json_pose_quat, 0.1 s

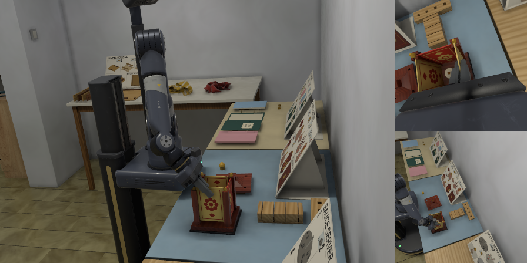R 326 -283 141, 64 2 -77, 4 -100 0, 2. Base. Camera 695 -1394 777, -31 89 -34, 95 30 -10
{"arm": {"position": [0.326, -0.283, 0.141], "rotation": [0.006, -0.941, -0.019, -0.338], "gripper": 0.002}, "base": [0.000, 0.000, 0.000]}

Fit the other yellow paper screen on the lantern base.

{"arm": {"position": [0.325, -0.282, 0.132], "gripper": 0.000}}
